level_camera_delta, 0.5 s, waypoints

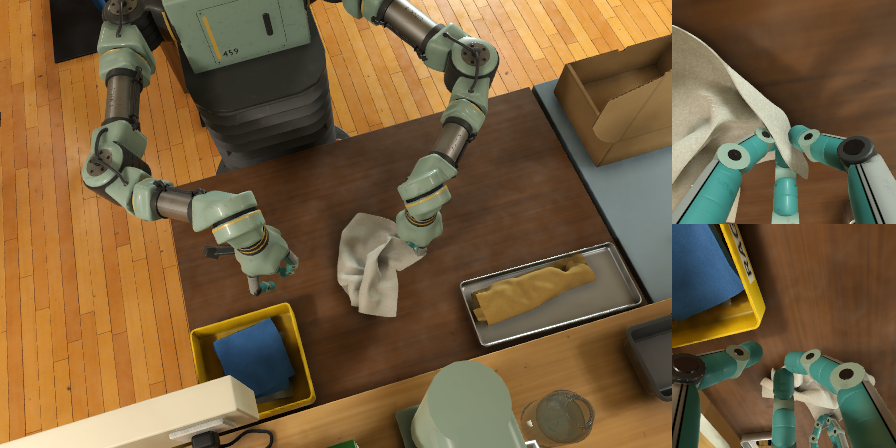R -187 1002 362, 11 99 -3, 48 -3 87, 16, tips 0 -29 146, 8 5 147, -9 5 147. L 90 1125 462, -1 100 0, 80 1 60, 0, tips 0 13 147, 5 -2 149, -5 -1 148. Base. Camera 1953, -7 91 42, 100 7 0

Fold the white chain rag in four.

R522503505499492497499t500500500i500500500m500500500 L512493531498486503534t500476486i467518471m533517473 B500500500
